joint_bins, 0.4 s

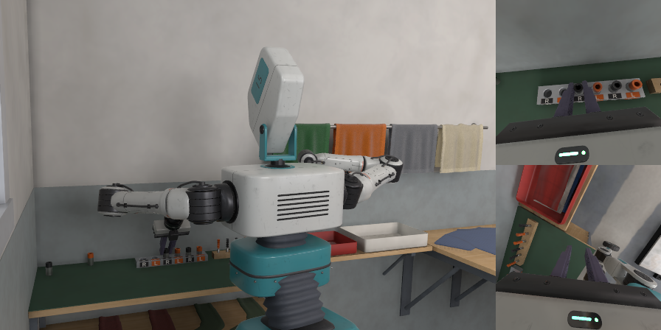R joints 113 72 -96 139 -82 93 -36, 327 -268 170, 14 -2 -99, -97 -22 -13, 34. L joints 85 38 -101 99 -133 60 -108, 615 154 50, 61 -5 -79, -8 -100 0, 21. Torso joints 328. Base. Camera -1044 706 609, 87 -48 -13, -48 -88 2

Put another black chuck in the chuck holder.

128 128 128 127 128 128 128 68 125 127 127 125 125 125 129 0 128 128 128 128
